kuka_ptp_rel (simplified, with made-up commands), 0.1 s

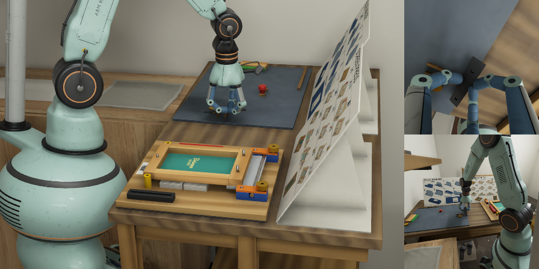R joints 29 8 124 8 39 117, 313 -181 36, 0 0 -100, -88 -47 0, 14, tips 0 -26 135, 10 6 129, -3 5 130. Torso joints 200. Base. Camera -911 -1355 766, 63 65 -42, 71 -70 -3

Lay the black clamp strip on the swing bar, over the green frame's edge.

PTP_REL {A1 0.15, A2 -1.15, A3 -0.64, A4 -0.24, A5 1.80, A6 0.20}
GRIP(0.0)
